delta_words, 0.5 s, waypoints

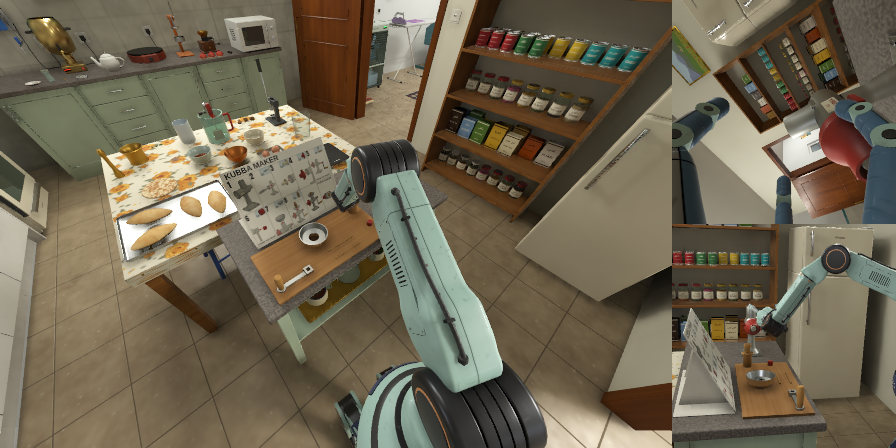R 226 516 731, 78 1 63, -55 49 67, 118, tips 0 -68 147, 56 33 147, -59 34 147. Base. Camera 731, 0 75 67, 100 0 0

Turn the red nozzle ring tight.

R left 41 down 34 away 55 tipaway 0 open 3t500499500i505501499m501501500
